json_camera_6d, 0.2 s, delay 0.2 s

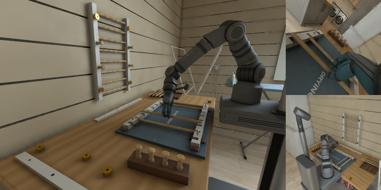R 120 96 667, 2 97 23, -46 22 -86, 7, tips 13 29 105, 18 49 105, 3 49 104. Base. Camera 309, 0 -97 -24
{"arm": {"position": [0.120, 0.096, 0.667], "rotation": [0.888, 0.089, -0.451, -0.459, 0.215, -0.862], "gripper": 0.007, "thumb": [0.013, 0.029, 0.105], "index": [0.018, 0.049, 0.105], "middle": [0.003, 0.049, 0.104]}, "base": [0.000, 0.000, 0.000]}

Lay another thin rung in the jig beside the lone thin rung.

{"arm": {"position": [0.121, 0.105, 0.669], "rotation": [0.887, 0.063, -0.458, -0.460, 0.211, -0.862], "gripper": 0.000, "thumb": [0.014, 0.045, 0.099], "index": [0.017, 0.040, 0.102], "middle": [0.003, 0.044, 0.102]}, "base": [0.000, 0.000, 0.000]}
